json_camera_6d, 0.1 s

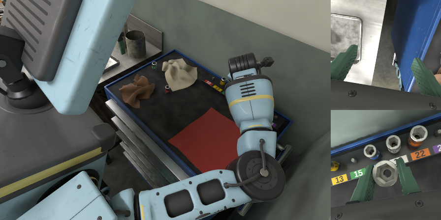R 314 -70 728, 43 26 86, 60 63 -49, 34. L -232 -303 910, 3 60 80, 66 59 -47, 88. Base. Camera 761, 1 -63 -78
{"right": {"position": [0.314, -0.070, 0.728], "rotation": [0.672, -0.732, -0.112, 0.602, 0.628, -0.494], "gripper": 0.034}, "left": {"position": [-0.232, -0.303, 0.910], "rotation": [0.752, -0.538, 0.380, 0.658, 0.589, -0.469], "gripper": 0.088}, "base": [0.000, 0.000, 0.000]}

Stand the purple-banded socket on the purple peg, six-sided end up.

{"right": {"position": [0.351, -0.054, 0.716], "rotation": [0.685, -0.716, -0.134, 0.574, 0.644, -0.506], "gripper": 0.000}, "left": {"position": [-0.232, -0.303, 0.909], "rotation": [0.752, -0.538, 0.379, 0.658, 0.589, -0.469], "gripper": 0.088}, "base": [0.000, 0.000, 0.000]}
